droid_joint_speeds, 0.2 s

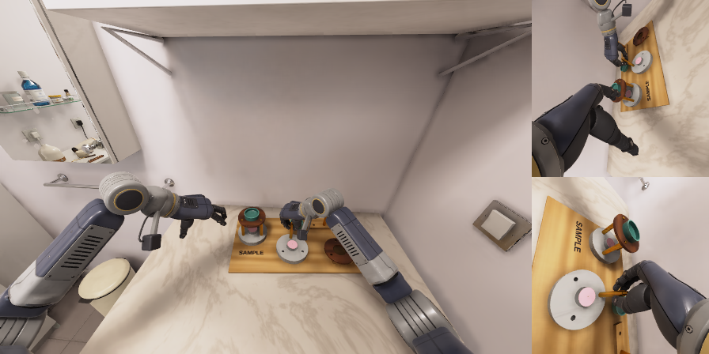R joints 20 54 -49 80 44 -75 -30, 603 -64 92, 25 -16 -96, 51 86 -1, 7, tips 15 36 125, 23 58 126, 6 57 126, -10 41 63, -21 39 57. L joints 61 69 -59 110 79 -83 -27, 478 211 206, 26 12 -96, -50 87 -3, 96, tips 15 12 123, 23 -106 124, 6 -106 125, -10 -40 66, -21 -39 60. Torso joints 576. Base. Camera 124 6 610, 85 5 -53, 6 -100 0

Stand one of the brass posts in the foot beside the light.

[0.00, 0.00, 0.00, 0.00, 0.00, 0.00, 0.00, 0.92, 0.000, -0.016, 0.001, 0.002, 0.018, 0.003, 0.000, 0.016, 0.001, 0.000, 0.000, 0.000, 0.000, 0.000, 0.000, 0.00, 0.00, 0.00, 0.00, 0.00, 0.00, 0.00, 0.00, 0.000, 0.000, 0.000, 0.000, 0.000, 0.000, 0.000, 0.000, 0.000, 0.000, 0.000, 0.000, 0.000, 0.000, 0.000, 0.000, 0.000, 0.000, 0.00]
